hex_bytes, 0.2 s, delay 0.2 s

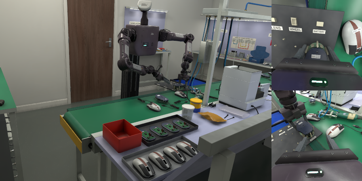R 340 545 1949, 87 50 -2, -3 0 -100, 67. L 505 613 2046, 2 100 -3, 58 -3 -81, 71. Base. Camera 642, 2 32 95, 100 -6 0

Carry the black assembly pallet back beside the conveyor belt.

828A4774178984082E06480380479B800800800729800800800
